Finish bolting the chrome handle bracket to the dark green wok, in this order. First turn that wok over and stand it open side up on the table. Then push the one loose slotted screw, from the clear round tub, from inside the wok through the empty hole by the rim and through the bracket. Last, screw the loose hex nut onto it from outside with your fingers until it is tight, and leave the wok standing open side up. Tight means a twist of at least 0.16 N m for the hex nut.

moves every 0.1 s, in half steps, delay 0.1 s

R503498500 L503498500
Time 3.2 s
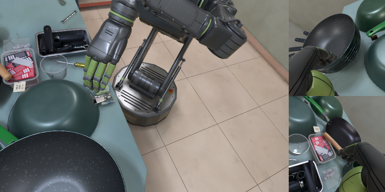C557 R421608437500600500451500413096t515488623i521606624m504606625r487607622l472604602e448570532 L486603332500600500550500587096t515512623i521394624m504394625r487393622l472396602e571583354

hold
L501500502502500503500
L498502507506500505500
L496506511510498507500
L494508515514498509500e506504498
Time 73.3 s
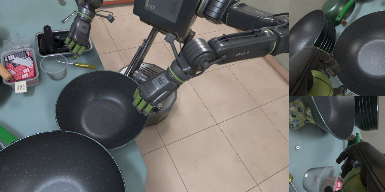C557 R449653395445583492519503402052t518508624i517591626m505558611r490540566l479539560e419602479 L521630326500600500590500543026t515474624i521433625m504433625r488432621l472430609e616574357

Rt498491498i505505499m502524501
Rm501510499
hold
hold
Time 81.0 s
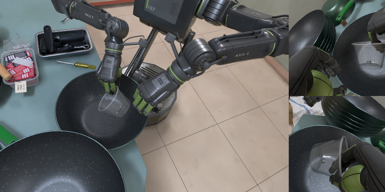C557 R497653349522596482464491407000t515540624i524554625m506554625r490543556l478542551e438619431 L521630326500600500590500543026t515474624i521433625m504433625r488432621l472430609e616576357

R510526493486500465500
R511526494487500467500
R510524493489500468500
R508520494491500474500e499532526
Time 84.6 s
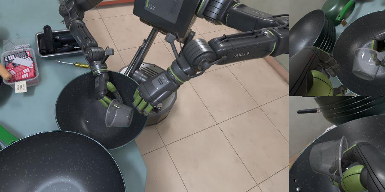C557 R501667342577551461458494409000t515540624i524554625m506554625r490543556l478542551e438648451 L521630326500600500590500543026t515474624i521433625m504433625r488432621l472430609e616575357

hold
R499482506504500509500
R500466510506500518500e485464484
R501454512509500526500e482450476
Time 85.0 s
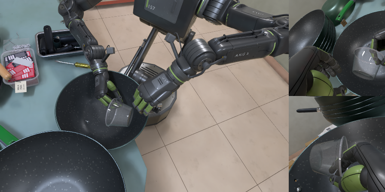C557 R501664343574555462458494409000t515540624i524554625m506554625r490543556l478542551e437647450 L521630326500600500590500543026t515474624i521433625m504433625r488432621l472430609e616575357

R501450512511498532500
R500452513513498533500
R495460514513500533500
R494468512511500534500
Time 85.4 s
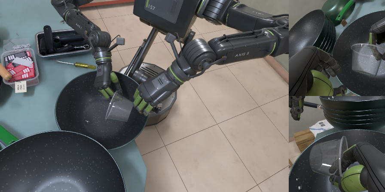C557 R500655346559574468460493409000t515540624i524554625m506554625r490543556l478542551e434635445 L521630326500600500590500543026t515474624i521433625m504433625r488432621l472430609e616575357

R494474512511500534500
R494476512511500534500
R493478510511500534500
R493480510512500536500t500512496
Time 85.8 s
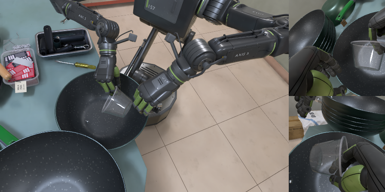C557 R498651349537589475462491408000t515540624i524554625m506554625r490543556l478542551e434625438 L521630326500600500590500543026t515474624i521433625m504433625r488432621l472430609e616575357

R494478509512500536500e515450466
R496478511513500533500e517448467
R494480512513500533500
R491482512511500534500
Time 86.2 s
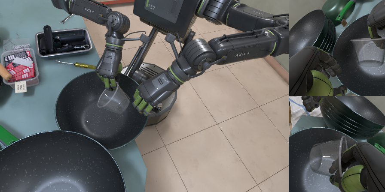C557 R496647351513598485465490407000t514540624i523554625m506554625r490543556l478542551e437615430 L521630326500600500590500543026t515474624i521433625m504433625r488432621l472430609e616575357

R488480514511500534500
R477484522511500532500
R461488535511500532500
R443492548509500528500
